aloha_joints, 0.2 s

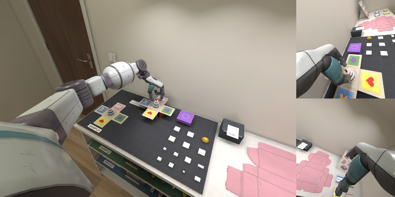R joints 80 70 -32 111 -107 94 -150, 631 -441 535, 0 0 -100, 100 0 0, 119, tips 21 -14 152, 30 130 154, 6 130 155. L joints 72 53 -54 57 106 -71 -50, 772 496 141, -16 -15 -97, -70 71 0, 19, tips 21 -30 153, 23 -86 155, 9 -54 93. Torso joints 532. Base. Head 39 37. Camera 141 55 723, 62 51 -60, 63 -77 0
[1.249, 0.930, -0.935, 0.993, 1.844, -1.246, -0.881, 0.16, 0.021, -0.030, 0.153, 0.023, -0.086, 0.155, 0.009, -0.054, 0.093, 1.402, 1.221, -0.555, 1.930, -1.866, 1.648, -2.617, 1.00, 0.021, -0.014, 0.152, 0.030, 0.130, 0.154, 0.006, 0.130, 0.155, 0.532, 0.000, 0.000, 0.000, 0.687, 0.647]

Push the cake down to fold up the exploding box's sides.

[1.227, 0.993, -0.940, 1.139, 1.779, -1.145, -0.838, 0.05, 0.021, -0.040, 0.153, 0.023, -0.077, 0.155, 0.008, -0.054, 0.093, 1.402, 1.219, -0.556, 1.928, -1.869, 1.648, -2.619, 1.00, 0.021, -0.014, 0.152, 0.030, 0.130, 0.154, 0.006, 0.130, 0.155, 0.532, 0.000, 0.000, 0.000, 0.686, 0.647]
